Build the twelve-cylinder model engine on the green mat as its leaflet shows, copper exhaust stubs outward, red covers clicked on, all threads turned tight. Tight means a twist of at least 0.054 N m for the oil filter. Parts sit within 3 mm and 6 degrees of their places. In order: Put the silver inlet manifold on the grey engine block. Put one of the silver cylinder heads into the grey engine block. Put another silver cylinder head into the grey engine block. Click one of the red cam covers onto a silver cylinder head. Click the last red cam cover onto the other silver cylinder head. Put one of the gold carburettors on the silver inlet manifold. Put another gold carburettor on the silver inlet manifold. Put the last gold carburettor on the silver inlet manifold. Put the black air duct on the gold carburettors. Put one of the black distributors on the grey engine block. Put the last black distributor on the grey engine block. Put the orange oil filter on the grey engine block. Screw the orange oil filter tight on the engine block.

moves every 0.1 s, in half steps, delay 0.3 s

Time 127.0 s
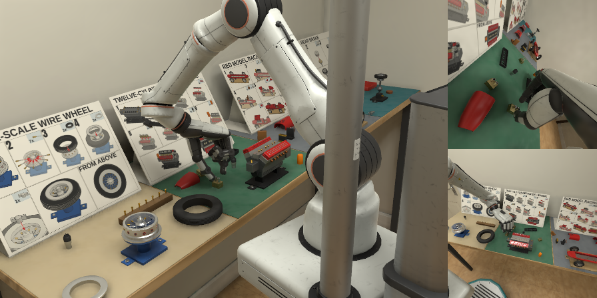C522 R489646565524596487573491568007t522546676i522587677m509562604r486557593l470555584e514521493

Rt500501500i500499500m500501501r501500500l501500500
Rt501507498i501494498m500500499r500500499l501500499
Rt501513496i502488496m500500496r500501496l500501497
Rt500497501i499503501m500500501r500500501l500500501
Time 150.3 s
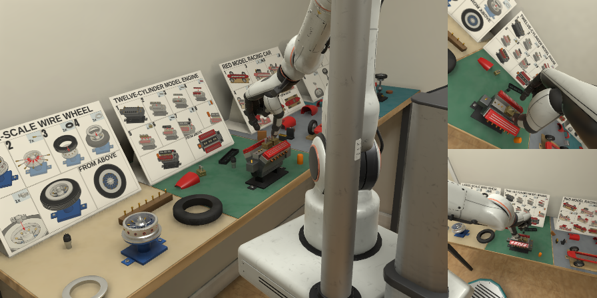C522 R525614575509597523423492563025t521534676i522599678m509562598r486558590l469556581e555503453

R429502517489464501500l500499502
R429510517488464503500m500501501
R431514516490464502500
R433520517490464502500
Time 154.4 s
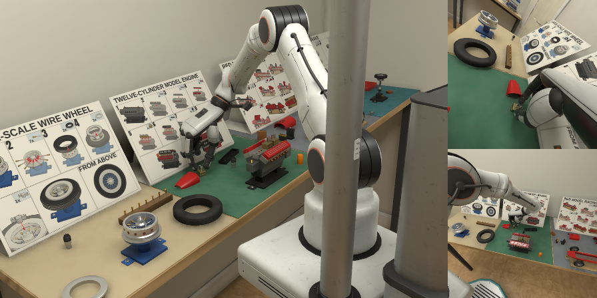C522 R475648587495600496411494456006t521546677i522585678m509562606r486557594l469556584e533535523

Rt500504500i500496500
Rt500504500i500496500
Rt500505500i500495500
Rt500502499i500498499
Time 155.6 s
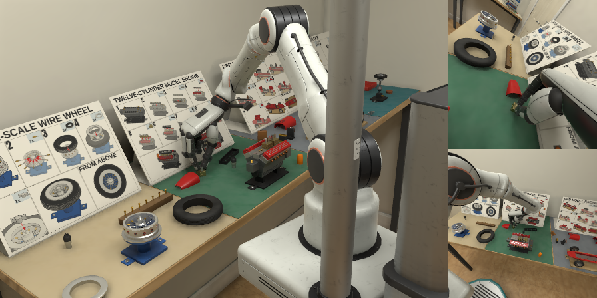C522 R475648587495600496411494456000t522555676i524577678m509562599r486557588l470557579e533535523

Ri501488496m500500496r499501496l500501497
R502484499500504500500m500500496r499501497l500501497
R502460499500510500500
R507440497500520500500t501512496m500502497r500502498l500501498
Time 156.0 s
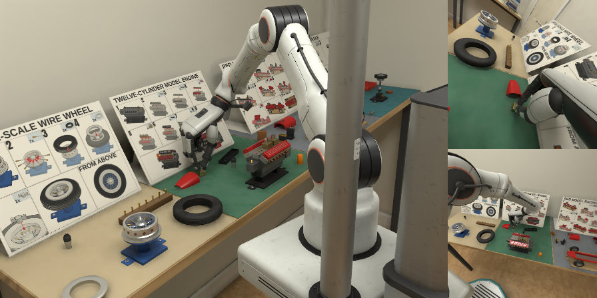C522 R475648587495600497411494456000t522556676i524577678m509562594r487558583l470558575e533535523

R516432491500528500500t501513496i502487495
R524432489500534500500t502514496i503486495r500502499
R531434486500536500500r499502499
R540438482500536500500
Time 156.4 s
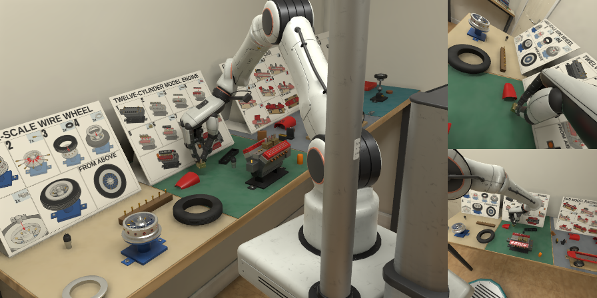C522 R476639586494600497406494466000t522555676i523577678m509563590r486559580l469559573e535530519

R545444479502536499500
R550450479501536497500
R554454478499534498500
R557460476500534500500
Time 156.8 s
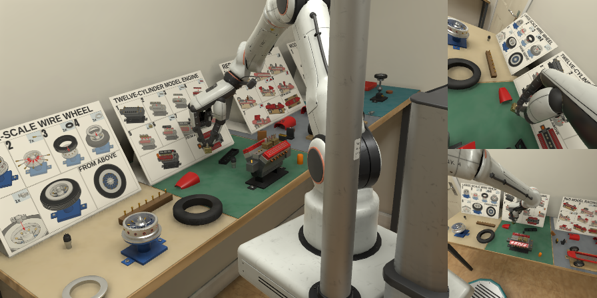C522 R483626583494600499400494493000t522556676i524577678m509564589r485561579l469560572e542518505

R561464474500536500500
R560468472500536500500
R563474473499536498500
R566480472499534498500
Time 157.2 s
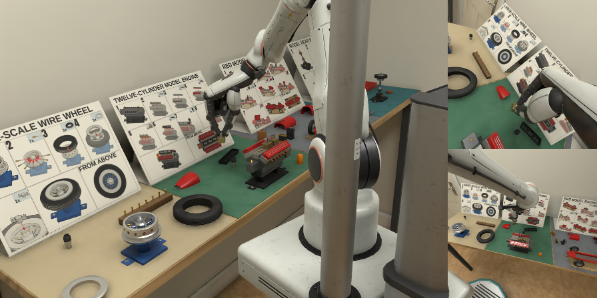C522 R493617580494600501402494517000t522556676i524577678m509564589r485561579l469560572e549508488

R566486472499534498500
R567496474499536498500
R563510475500536500500
R552526478500530500500
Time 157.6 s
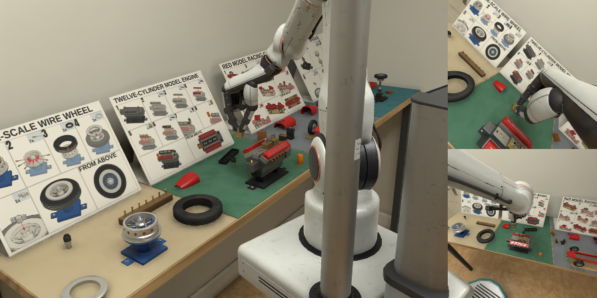C522 R509612573493600503412493547000t522556676i524577678m509564589r485561579l469560572e553504471

R531540486499524498500
R513536494500516496500
R504518498
hold
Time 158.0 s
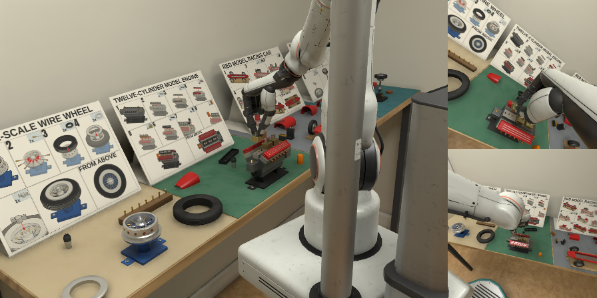C522 R521615568493600504427492567000t522556676i524577678m509564589r485561579l469560572e555503458

R500500500500500500500t502512496i501488496
Rt502507498i500493498
Rt501506498i500494498
R500502500m500500501l500499501
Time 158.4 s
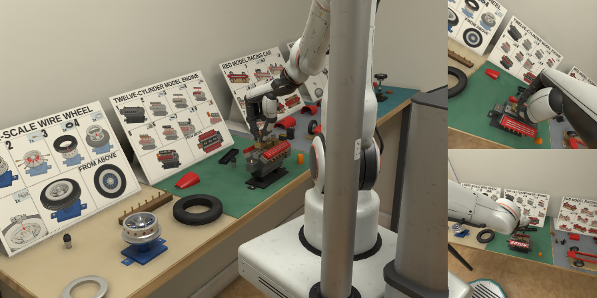C522 R522619568495600505430493571000t522556676i524577678m509564589r485561579l469560572e555502457

R502506499500498500500t501506498r500500501
R502510499500496500500
R502508499
R499506498
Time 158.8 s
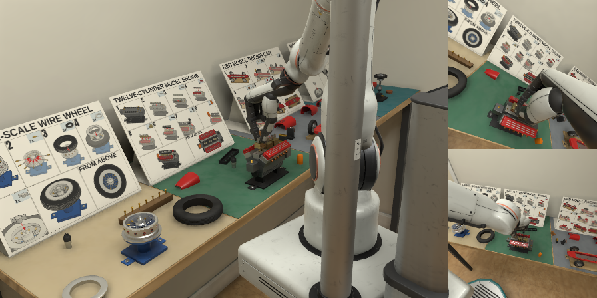C522 R522619568494600504430493571000t522555676i523577678m509564589r485561579l468559572e555503458

R499504498
R499502498
hold
R502500499
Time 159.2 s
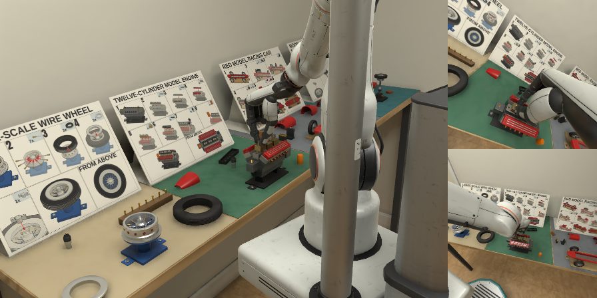C522 R522621568494600504429493570000t522555676i523577678m509564590r486561580l468559573e555503459

hold
R503500501
R501500502
R498500501
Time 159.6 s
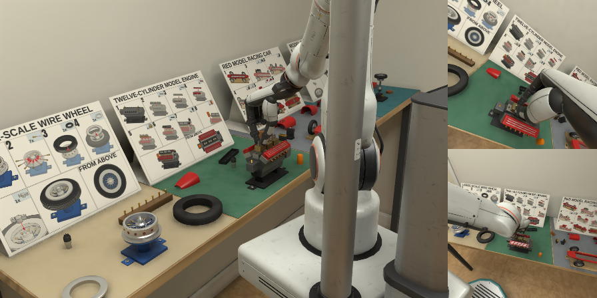C522 R522621568494600504429493570000t522555676i523577678m509564590r486561580l468559573e555503460

R497502499t501507498r500500499
R501502497i501493497
R501506497m500500499l501501499
R502508499
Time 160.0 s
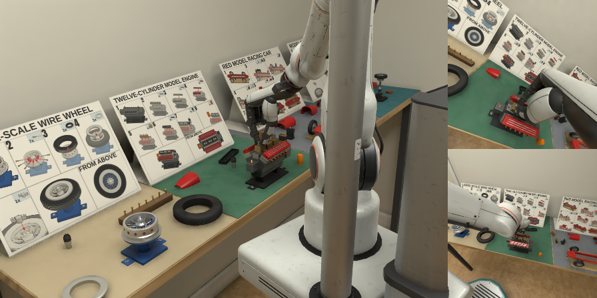C522 R522622568494600504429493570000t522555676i523577678m509564590r486561580l468559573e555503460

R500508500
Rt501508498i501491498
R502498499t502511497i502489497
hold
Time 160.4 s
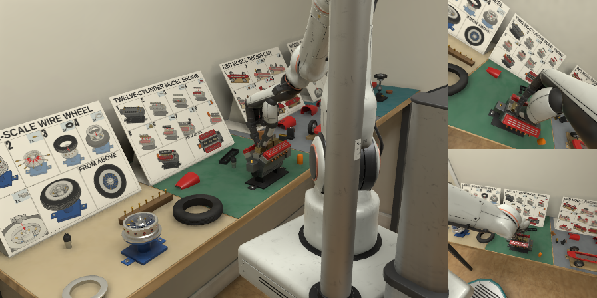C522 R522623568494600504429493570000t522555676i523577678m509564589r486561580l469560572e555503461

R500500500
Ri501489496
hold
hold
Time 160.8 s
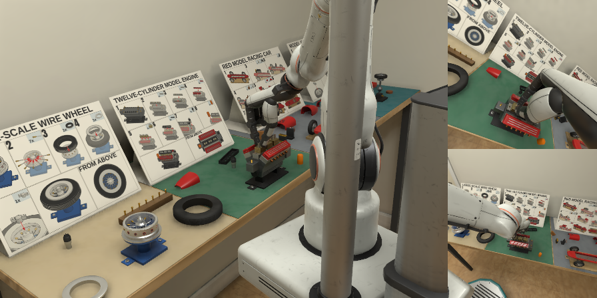C522 R522623568494600504429493570000t522555676i524577678m509564589r486561580l469560572e555503461

R502502499t501505498i501495498
Rt500501500i501500500
Rt500499500i500501500
R500500500t500498500i500501500
Rt500497500i499502500
R500498500t500497500i500503500
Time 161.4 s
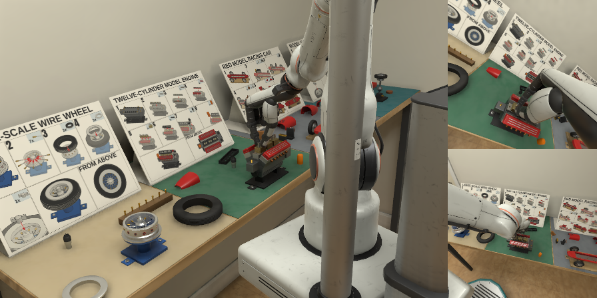C522 R522623568494600504429493570000t522555677i524578679m509564589r486561580l469560572e555503461

R501496497t500491500i499510500m500498504r500499502l501498504
R499494498t500485500i499514500m500496507r500497509l500498504
R500484500500502500500t499483500i498516500m500499510r500499507l501497508
R501474502500504500500t500483500i499516500m500500505r500499504l500499505
R499468503500506500500t500484500i499517500m500500503r500500503l500500504
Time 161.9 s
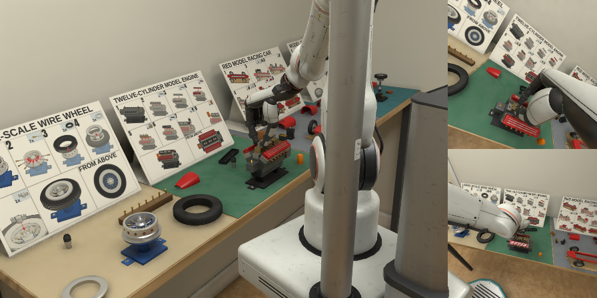C522 R522622568494600504429493570005t522548677i523585678m509562592r486560581l469558574e555503460

R496468506500508500500t500483500i500517500m500500503l501500502
R493470514498512501500t500483500i500517500m500501507r500500503l501500502
R489472525497516499500t500483500i500517500r500500503l501500502
R485476529497518499500t500483500i500517500r500500503l500500502
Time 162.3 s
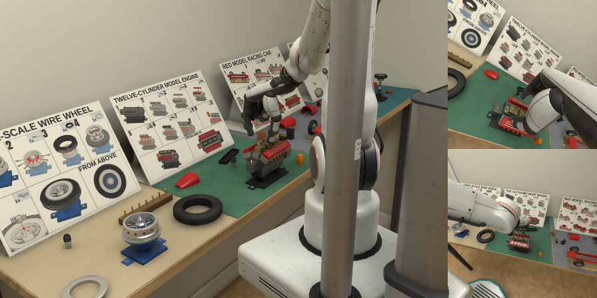C522 R522618568494600505431493572033t522529677i521604678m509561599r486558588l469557580e555503457

R484480532500520500500t500482500i500517500r500499502
R484486532500520500500t500482500r500499502l501499501
R484492536500520500500t500488499i500510499l501499501
R482498537500520500500i500507499
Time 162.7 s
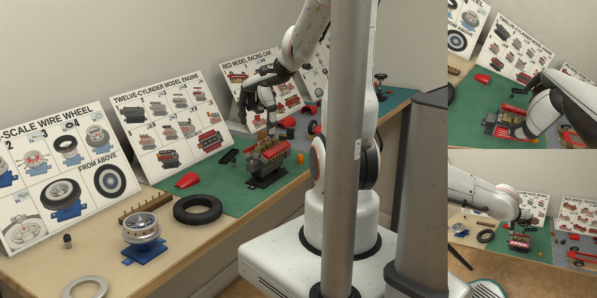C522 R519611574495600503441495581071t521504677i521630679m509562605r486558592l469556583e555503456

R480498538500520500500
R482500537500520500500t500499500
R482502537499520498500
R481506535499520498500
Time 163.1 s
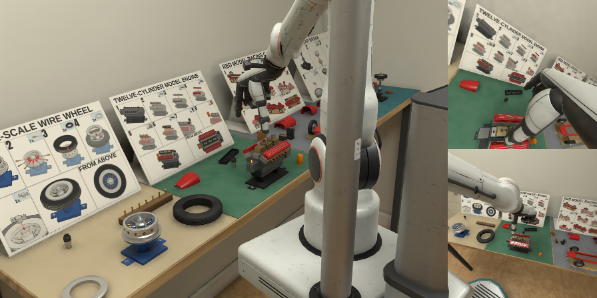C522 R516610582496600503454496589093t521489676i521644677m509562606r486557594l470555584e554503461

R484508536502520499500
R484510536502520499500
R484510536502520499500
R481512535500520500500
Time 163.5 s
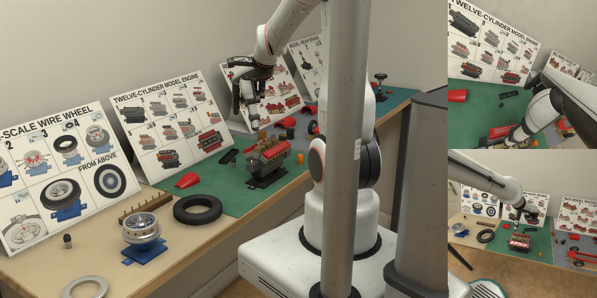C522 R511611590497600501468498595094t521488676i521645677m509562606r486557594l470555584e552503468

R483514534500522500500
R485516533502522499500
R486518533502520499500
R486520531499520498500
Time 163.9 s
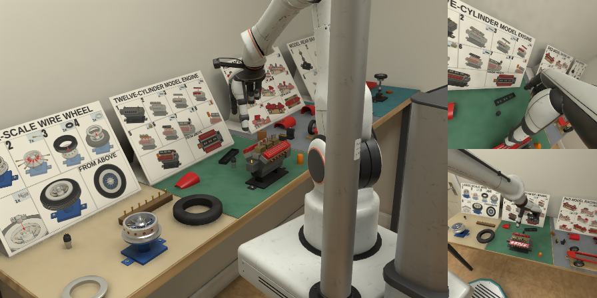C522 R507614599497600501483498599094t521488676i521645677m509562606r486557594l470555584e549505476

R486522533499520498500
R487524530502520499500
R488524527502520499500
R488526526501520497500
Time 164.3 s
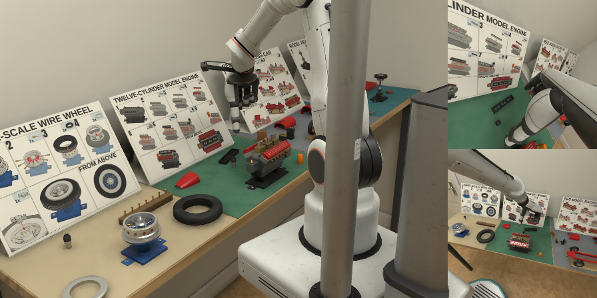C522 R504618605498600501497499600094t521488676i521645677m509562606r486557594l470555584e545508485

R488528526499520498500
R490532522500520500500
R493532519502520499500
R491534515501520497500
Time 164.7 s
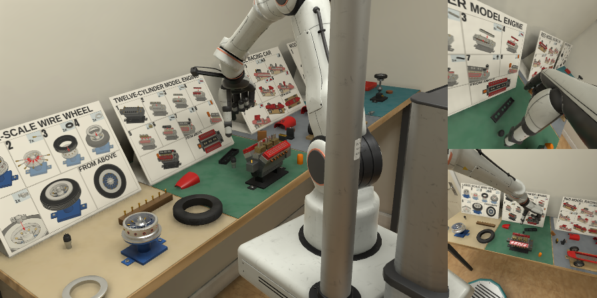C522 R501624613499600501515500599094t521488676i521645677m509562606r486557594l470555584e539512493

R493536514499518498500
R496536511500516500500
R498534505502514499500
R498532501502512499500
